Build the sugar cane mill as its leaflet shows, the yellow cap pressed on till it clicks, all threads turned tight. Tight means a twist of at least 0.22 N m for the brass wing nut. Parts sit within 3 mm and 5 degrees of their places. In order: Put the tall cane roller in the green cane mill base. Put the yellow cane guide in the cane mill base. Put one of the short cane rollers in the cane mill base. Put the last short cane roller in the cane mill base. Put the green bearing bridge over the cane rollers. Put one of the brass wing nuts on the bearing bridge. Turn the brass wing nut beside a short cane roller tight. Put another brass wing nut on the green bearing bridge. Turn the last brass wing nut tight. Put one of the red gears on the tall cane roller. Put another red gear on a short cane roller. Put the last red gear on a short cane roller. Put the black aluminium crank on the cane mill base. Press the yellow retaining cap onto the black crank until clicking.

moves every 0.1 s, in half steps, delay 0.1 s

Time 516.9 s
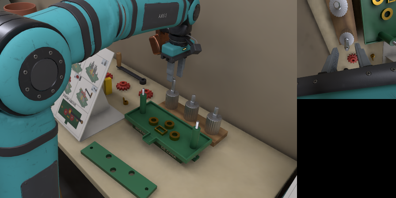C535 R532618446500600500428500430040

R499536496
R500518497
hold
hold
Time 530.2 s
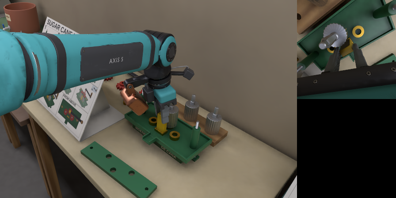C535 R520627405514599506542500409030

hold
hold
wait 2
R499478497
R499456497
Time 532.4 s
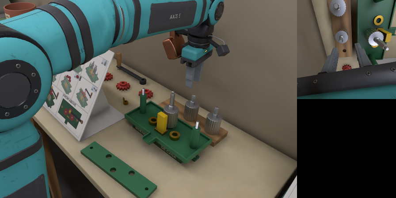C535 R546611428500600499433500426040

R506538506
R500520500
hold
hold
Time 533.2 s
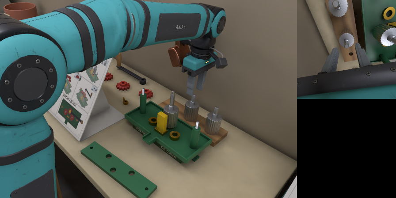C535 R547620430500600500428500430040

R500544497
R499532496
hold
hold
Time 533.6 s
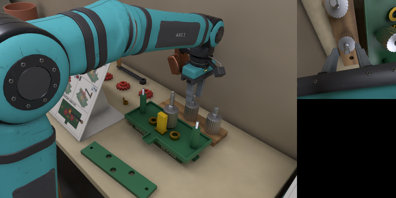C535 R548626430500600500429500430040

R499498499
R499498499501500499460
hold
hold
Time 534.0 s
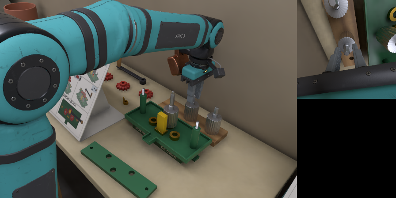C535 R547626430500600500429500430012

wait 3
R499478499
R499456499
R489424500500502500500
R473402499500504500500
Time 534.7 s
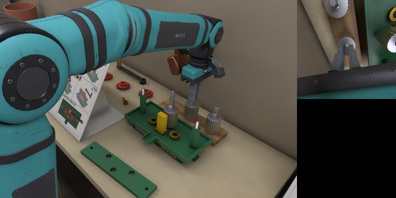C535 R547623430500600500429500430012

R445396502501510501500
R415406502503516500500
R394416494501520499500
R385424478501522499500
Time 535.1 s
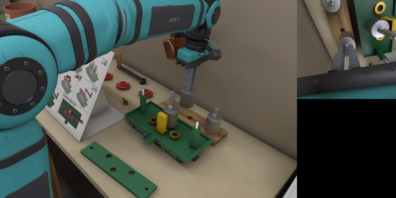C535 R539609430500600500425500434012

R392430454500524500500
R403438433502524501500
R419468421500522500500
R436502424500520500500
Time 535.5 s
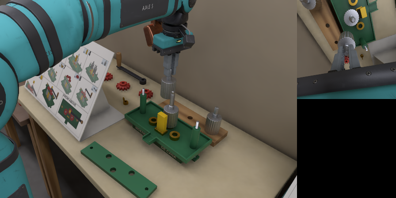C535 R522599424500600500417500445012

R457542444
R477566468
R492568486
R497558494500502500500
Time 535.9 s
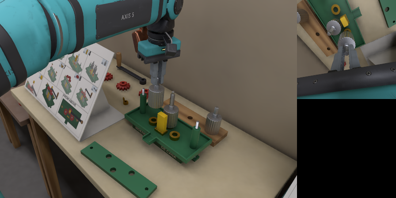C535 R515606415500600500413500451012

R498534496
hold
hold
hold
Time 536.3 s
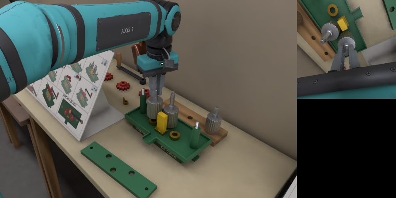C535 R515613415500600500413500451012

hold
R498502499
R498512499
R498522499
R498524499
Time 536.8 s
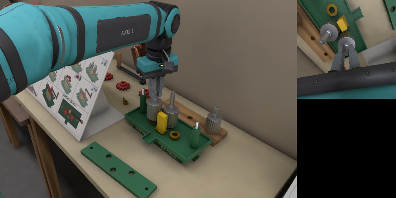C535 R515615415500600500413500451012

hold
R499506497
R499496497
R499494497
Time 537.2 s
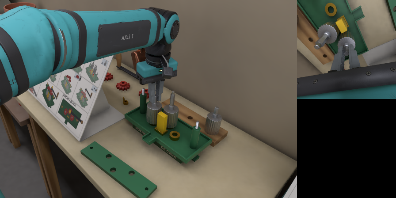C535 R515618415500600500413500451012

hold
hold
R499500497500500500518
hold
R499500497
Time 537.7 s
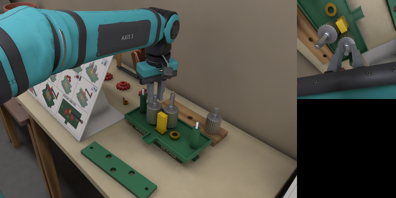C535 R515618415500600500413500451030

hold
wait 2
R498480499
R501460498
R507432499500498500500
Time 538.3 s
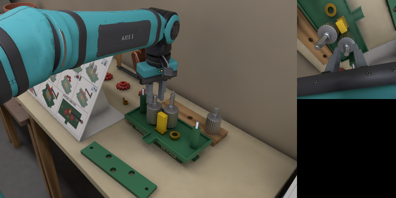C535 R515617415500600500413500451030

R520416497500496500510
R549420498500492500500
R579438494500486500500
R607470495500484500500
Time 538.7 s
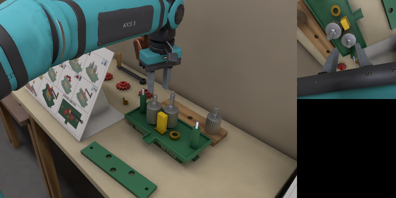C535 R519605415500600500414500449040

R622496495500480500500
R629512495500480500500
R633520493500480500500
R631522493500480497500
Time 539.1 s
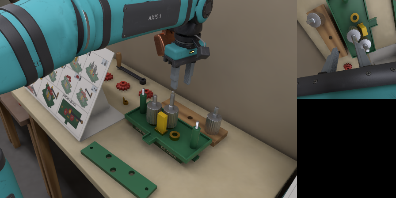C535 R538604415499600501420500440040

R629524493500480497500
R612540495500482497500
R590554496498486499500
R556562497
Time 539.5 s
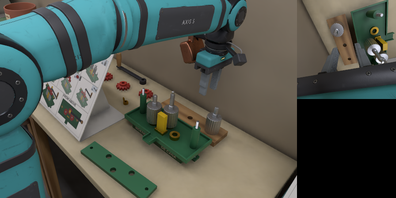C535 R558609414499600500427500432040

R528556496
R508536497501498499500
hold
hold
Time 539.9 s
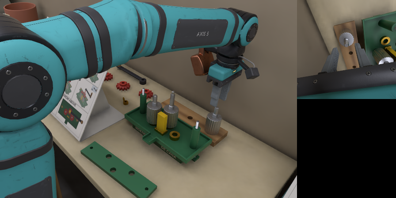C535 R563617414500600500428500430040

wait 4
R497500500
hold
hold
hold
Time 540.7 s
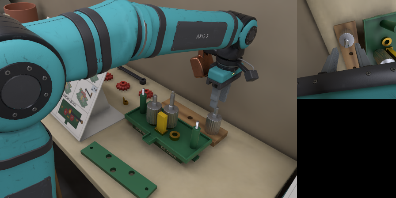C535 R563618414500600501429500430040

hold
R500514497
R500528497
R500542497
R499544499
